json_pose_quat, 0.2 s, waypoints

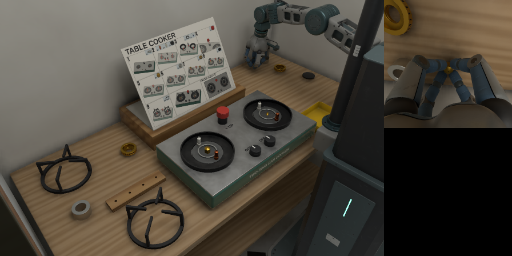R 224 711 36, 3 11 -99, -72 70 6, 13, tips 0 -16 157, 18 0 158, 0 16 157, -17 0 157. Base. Camera -986 -129 832, 52 56 -64, 72 -69 -2
{"arm": {"position": [0.224, 0.711, 0.036], "rotation": [0.037, -0.387, 0.920, 0.047], "gripper": 0.013, "thumb": [0.000, -0.016, 0.157], "index": [0.018, 0.000, 0.158], "middle": [0.000, 0.016, 0.157], "ring": [-0.017, 0.000, 0.157]}, "base": [0.000, 0.000, 0.000]}

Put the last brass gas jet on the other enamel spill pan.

{"arm": {"position": [0.184, 0.672, 0.053], "rotation": [0.036, -0.391, 0.918, 0.047], "gripper": 0.000, "thumb": [0.000, -0.009, 0.153], "index": [0.004, 0.000, 0.151], "middle": [0.000, 0.003, 0.150], "ring": [-0.006, 0.000, 0.151]}}
